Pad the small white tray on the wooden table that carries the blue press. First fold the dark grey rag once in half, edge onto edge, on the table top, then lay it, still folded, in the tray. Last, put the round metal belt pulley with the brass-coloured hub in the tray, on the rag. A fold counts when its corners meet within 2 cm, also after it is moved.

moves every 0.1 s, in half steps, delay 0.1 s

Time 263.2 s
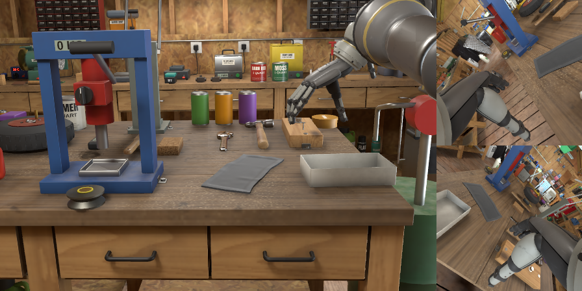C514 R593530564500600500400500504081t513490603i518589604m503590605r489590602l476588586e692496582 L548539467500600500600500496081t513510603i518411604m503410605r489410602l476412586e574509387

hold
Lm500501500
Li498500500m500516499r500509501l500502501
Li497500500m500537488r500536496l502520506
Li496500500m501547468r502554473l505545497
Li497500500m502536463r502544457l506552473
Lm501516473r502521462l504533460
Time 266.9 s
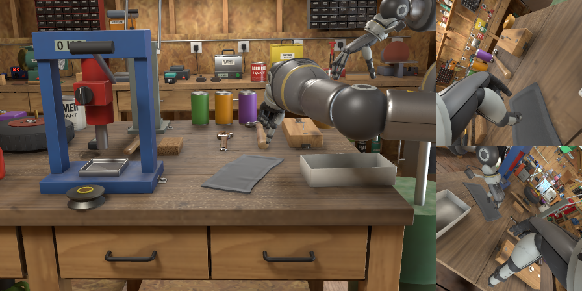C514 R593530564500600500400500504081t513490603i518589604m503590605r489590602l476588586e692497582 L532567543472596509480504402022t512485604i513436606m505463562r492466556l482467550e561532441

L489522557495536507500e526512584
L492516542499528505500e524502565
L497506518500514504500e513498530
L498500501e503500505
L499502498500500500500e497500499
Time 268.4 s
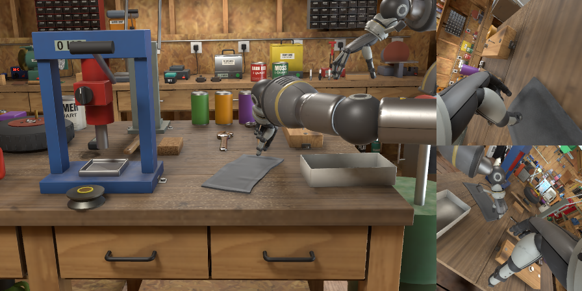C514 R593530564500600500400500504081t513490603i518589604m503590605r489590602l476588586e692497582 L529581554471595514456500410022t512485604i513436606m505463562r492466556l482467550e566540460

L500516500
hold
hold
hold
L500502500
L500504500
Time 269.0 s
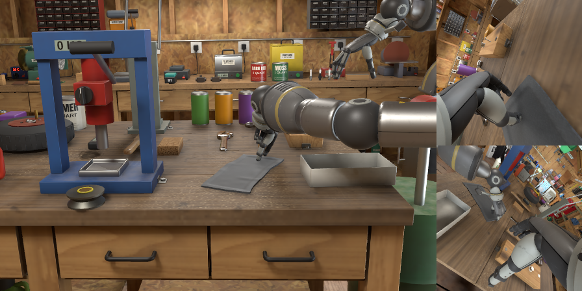C514 R593530564500600500400500504081t513490603i518589604m503590605r489590602l476588586e692497582 L529583554471595515456500410023t512485604i513436606m505463562r492466556l482467550e566541460

L500504500
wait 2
Lt501496500i500504500
L500502500t501491499i501510499
Lt503473492i504527491m500500498r500500498l501500498
Lt505459481i506539480m500500497
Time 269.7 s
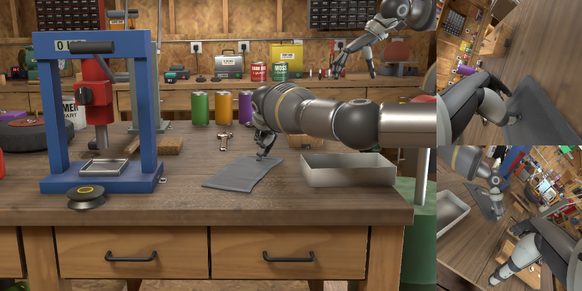C514 R593530564500600500400500504081t513490603i518589604m503590605r489590602l476588586e692497582 L529583554471595514456500410015t512480604i513443605m505463562r492466556l482467550e566541460

Lt506461478i506535477r500500497
Lt505468481i504528481m500500497l501500498
Lt505468480i505529480r500500498
Lt506467479i506530479m500500497r500500498l500500498
Lt506466478i506532478r500500498l500500498
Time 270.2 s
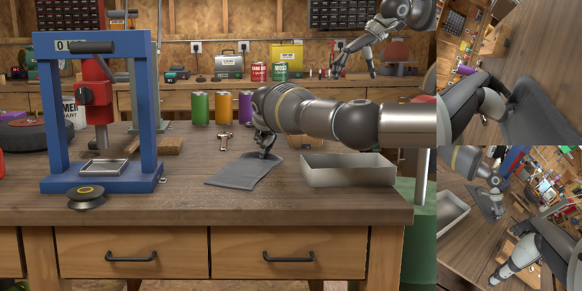C514 R593530564500600500400500504081t513490603i518589604m503590605r489590602l476588586e692497582 L529583554471595514456500410000t513467601i515453602m505463558r492466552l483467547e566542460

Li507533477m500500497r500500498
Lt506466477r500500498l500500498
Lt507465477i508535476m500500498r500500498
Lm500500498r500499498l500499498
Li508535475m500499498
Lt507465476i508536474
Lr500499499l500499499
hold
L498492497
L493474488r499499499l500499500
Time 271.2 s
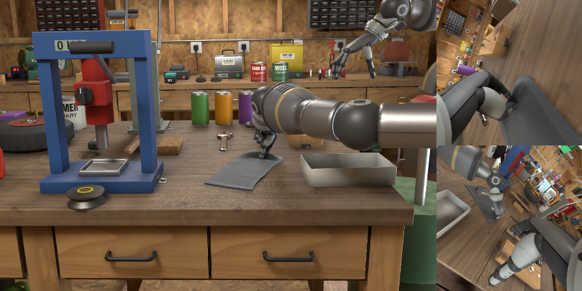C514 R593530564500600500400500504081t513490603i518589604m503590605r489590602l476588586e692497582 L529583554471595515456500410000t512466602i514452603m505462553r492465548l482466543e566542460

L489454476
L484438465500498500500e485462467
L479430452r500499500e485458458
L472426440e485452451
L470430432e487450445
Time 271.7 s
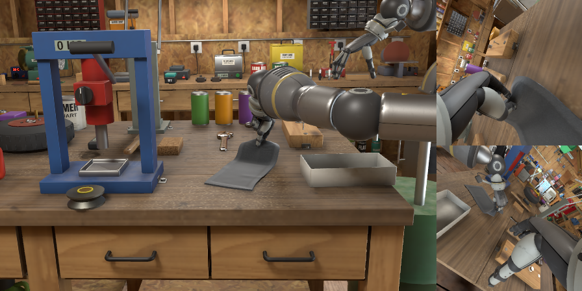C514 R593530564500600500400500504081t513490603i518589604m503590605r489590602l476588586e692497582 L526571546471595514456500410000t512466602i514452603m505462553r491464547l481465543e564534453

L467436427e489458444
L466458421
L464494417
L464532422
L468562433
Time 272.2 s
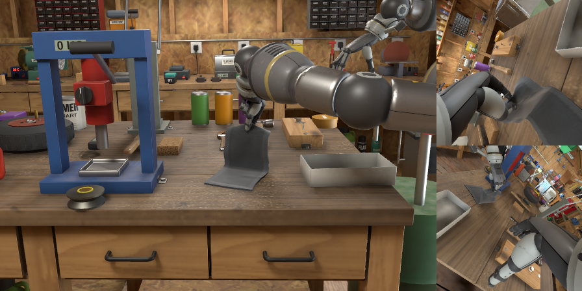C514 R593530564500600500400500504081t513490603i518589604m503590605r489590602l476588586e692497582 L516559524471595514456500410000t512466602i514452603m505462553r491464547l482465543e560529434

L475572445
L480568454
L482556462
L486546469
L491532480
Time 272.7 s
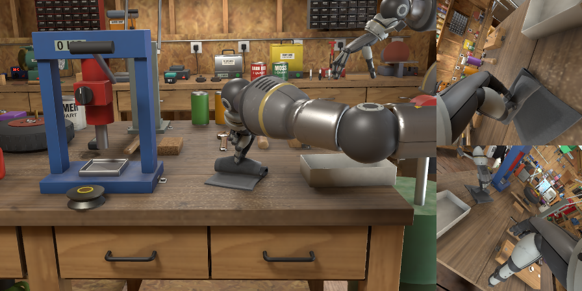C514 R593530564500600500400500504081t513490603i518589604m503590605r489590602l476588586e692497582 L511575512471595514456500410000t512466602i514452603m505462553r491464547l482465543e559538426

hold
L499502498
hold
hold
hold
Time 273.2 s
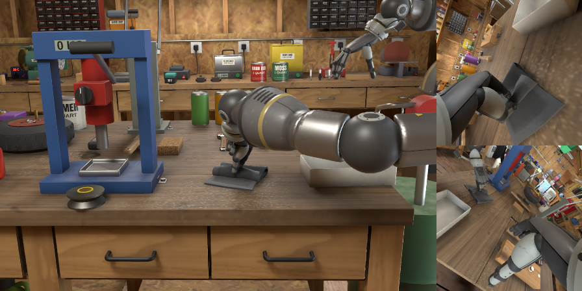C514 R593530564500600500400500504081t513490603i518589604m503590605r489590602l476588586e692497582 L509579509471595514456500410000t512466602i514452603m505462553r491464547l482465543e560541424

Lt506468479i507534478m500500501
Lt503483492i503519491m500500503r500500502l501502502
Lt501504501i500498500m500502506r500503505l500501504
Lt500512502i498490502m500501505r500503506l500502504
Lt500513502i497488502r500502506l500501503
Lt501512502m500500502l500500501
Lt500504500i499497500m500500502l501500501
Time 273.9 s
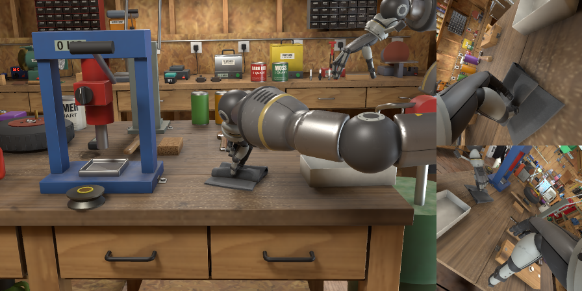C514 R593530564500600500400500504081t513490603i518589604m503590605r489590602l476588586e692497582 L509579509471595514456500410009t512476604i513445605m505463559r492467553l482467547e560541424

Li500501500l501500501
L496500489m500500502
L486500469t500499500l500500501
L477498449m500500502l500500502
L471492438e503492468
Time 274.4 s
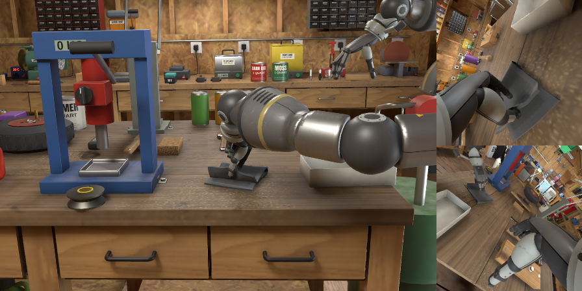C514 R593530564500600500400500504081t513490603i518589604m503590605r489590602l476588586e692497582 L508579506471595514456500410014t512480604i512442606m505464561r492467555l482467548e560541423

L477474449500498500500t500503500i500497499
L489448476500496500500t500507500i500493499
L500448500501488497500t500510500i500490500
L502468508501474495500t500511500i500488500
L501488506502464492500t500512500i500489500
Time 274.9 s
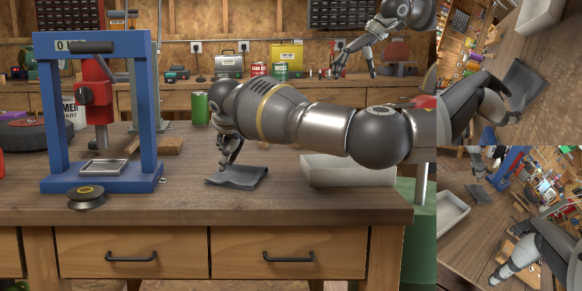C514 R593530564500600500400500504081t513490603i518589604m503590605r489590602l476588586e692496582 L504570497471595513460501408023t512485604i512436605m505464562r492467555l482467550e560537417

L502494508504462491500t500512500i500489500
L504494511504462491500t500512500i500489500e503480485
L504494511502462492500t500512500i500489500
L504494511502462492500t500511499i500490499
L504496514502462492500i501493499
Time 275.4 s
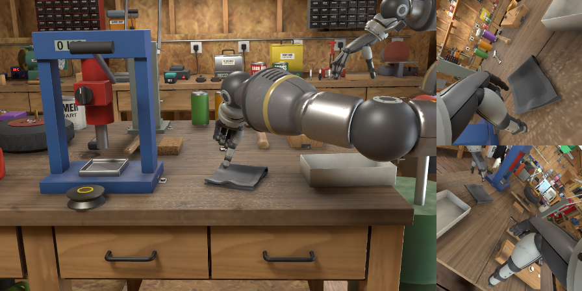C514 R593530564500600500400500504081t513490603i518589604m503590605r489590602l476588586e692496582 L505568499476597506497505400053t512506604i512416605m505464562r492467555l482467550e561531413

L504498514504460491500
L506496515505460493500
L505496513503462494500e503470505
L504494514502462492500e502466511
L504496514504462491500e501470513
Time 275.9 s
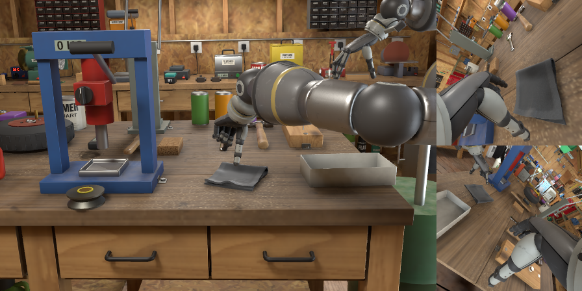C514 R593530564500600500400500504081t513490603i518589604m503590605r489590602l476588586e692496582 L506567503481598501532507406060t512510603i513411604m505464562r492467555l482467550e561524414

L505498513504462491500
L504496511504462491500
L505494513502460492500
L504496514502460492500
L504498514504462491500
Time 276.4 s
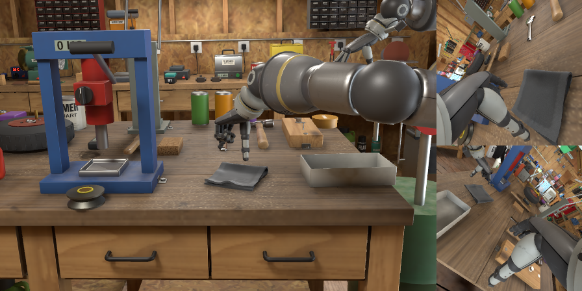C514 R593530564500600500400500504081t513490603i518589604m503590605r489590602l476588586e692497582 L508566506489599498564506423060t512510603i513411604m505464562r492467555l482467550e562518419

L505498513504462491500
L504496511502462492500e504478528
L505494513502462492500
L505494513504462491500
L503498510503470494500
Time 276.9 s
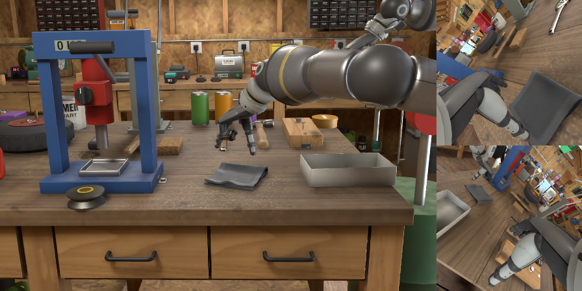C514 R593530564500600500400500504081t513490603i518589604m503590605r489590602l476588586e692497582 L509565509497600499585502447060t512510603i513411604m505464562r492467555l482467550e562515425

L500500504501484497500
hold
hold
hold
Lm500500503r500500501
Li502500500m499498517r500502510l501502505
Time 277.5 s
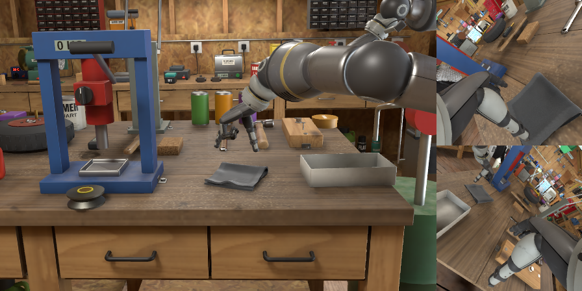C514 R593530564500600500400500504081t513490603i518589604m503590605r489590602l476588586e692497582 L509565511500600500592500460060t512510603i513411604m505464562r492467555l482467550e562514428

Li504500500m498481535r499489535l501500521
Lm498454538r497466545l497480538
Li503500500m499455525r498445534l493451533
Lm500465508r499458514l494450516
Lm500484500r500473500l497466498
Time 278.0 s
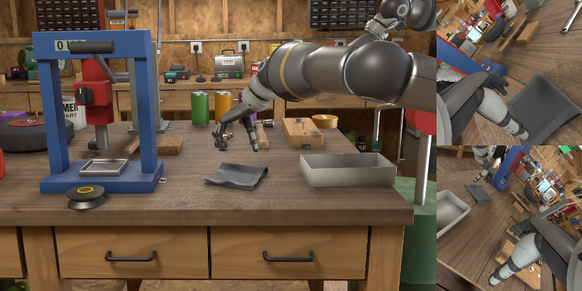C514 R593530564500600500400500504081t513490603i518589604m503590605r489590602l476588586e692497582 L509565511500600500591500460081t512510603i517411604m503422606r489427604l478437593e562514428

Lm500492499r500489498l500486494
L500504500t500499500i500507501m500502499r500499499l500499500
L501528506500498500500t500496501i500508501m500505500r500504500
L504552514500496500500t500494501i500507501m500505500r500505500
L503566517500496500500t500495501m500501500r500505500e495526519
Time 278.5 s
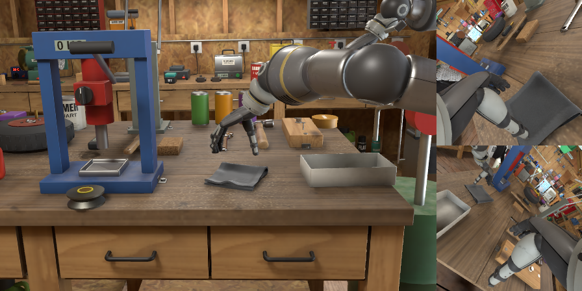C514 R593530564500600500400500504081t513490603i518589604m503590605r489590602l476588586e692497582 L510569511500600500592500461079t512508604i518418605m503415605r489415602l477418589e562515429

L503566512t500488502i500506501m500503500e496526516
L500554504t500499500i500500501m500502500r500501500l500499500
L501542502t500497500i500501500r500501500l501500500
L500522500t501489500i500505500m500503500l500501500
L500508500t500499500i500499500m500501500
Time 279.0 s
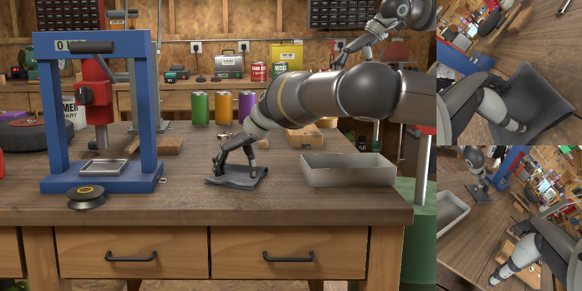C514 R593530564500600500400500504081t513490603i518589604m503590605r489590602l476588586e692496582 L510582514500600500592500462069t512501605i518421606m503418605r489419602l477418589e561522432

Lt501492500i500503500m500504500r500504500l500504502
Lt501486499i500508500m500507500r500507500l500505502
Lt501473497i499515500m500510500
Lt503460490i499523498m500515499r500506500l500504501
Lt503467488i500522496m500516498r500508500l500506500
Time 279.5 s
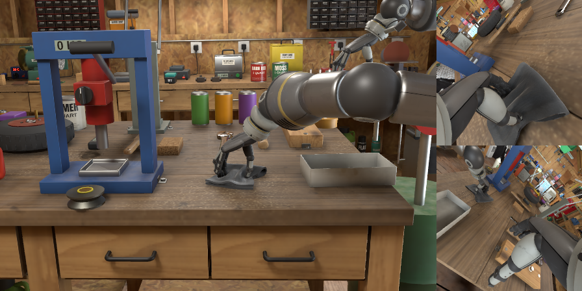C514 R593530564500600500400500504081t513490603i518589604m503590605r489590602l476588586e692496582 L510582514500600500592500462038t513480604i517431606m503426605r489425602l477425592e561522432

Lt502481492i500517496m500514498r500508500
Lt500500499i500506498m500506499r500504500l499502500
Lt498516505i500497500m500497501r500499500
Lt497527506i500490501m500492502l500499500
Lt498527505i501489501m500492502
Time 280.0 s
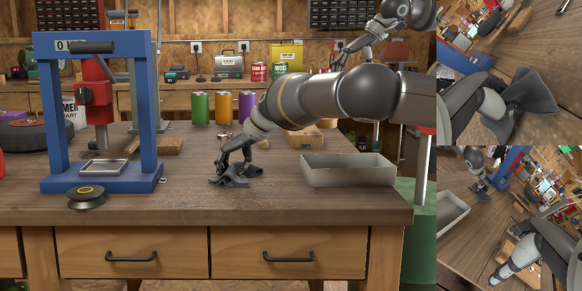C514 R593530564500600500400500504081t513490603i518589604m503590605r489590602l476588586e692496582 L510583514500600500592500462024t513474603i517439604m503436604r489432602l476430592e561522432

Lt499522502i501489501m500493502
L500504500t500516500i501493500m500495501l500499500
Lt500511499i500495500
Lt500499500i500500501m500501500r500502500l500502500
Li500505500m500504500r500504500l500504500
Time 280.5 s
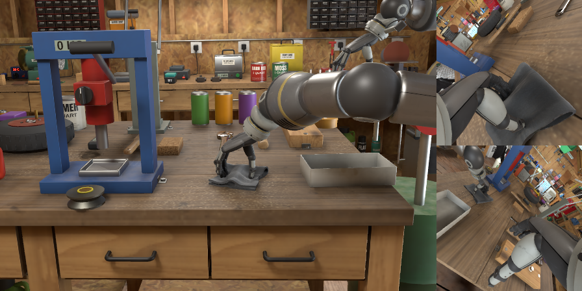C514 R593530564500600500400500504081t513490603i518589604m503590605r489590602l476588586e692496582 L510582514500600500592500462055t512497604i518429605m503430605r489431602l477429592e561522432

hold
Lt500495500r500502500
Lt500495500i500503500m500502500
hold
Lt500495500
Lt500499500i500501500
Lt501482498i500509499m500505499r500504500l500504500
Lt503466491i499518496m500510498r500506500l500506500
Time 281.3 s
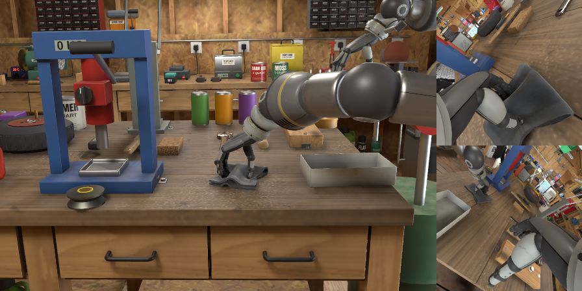C514 R593530564500600500400500504081t513490603i518589604m503590605r489590602l476588586e692496582 L510582514500600500592500462044t512491605i518434605m503434605r489434602l476433592e561522432

Lt505456483i499524493m500514497r500507500l500506500
Lt504467484i499521493m500514497r500508500l500507500
Lt502484493i500515496r500509500l500509500
Lt501488495i500514497m500508499r500507500l501508500
Lt502485493i500515496m501508498r500506500l501506500
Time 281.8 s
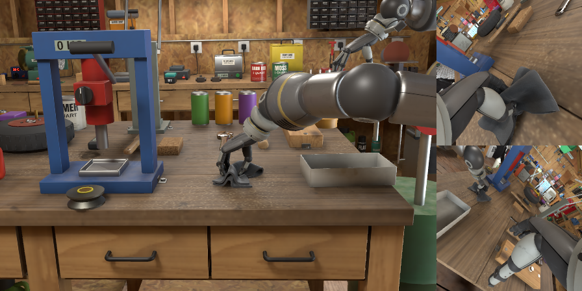C514 R593530564500600500400500504081t513490603i518589604m503590605r489590602l476588586e692497582 L510583514500600500592500462006t514465600i517447604m503445604r489445602l476443592e561522432

Lt502479489i500519493m501511497r500505500l500505500
Lt503475486i500521492m501512496r500505500l500504500
Lt504470481i499523490m500513495
Lt504469480i498524489m500514495r500504500l500503500
Lt504468478i499526488m501514494l500503500
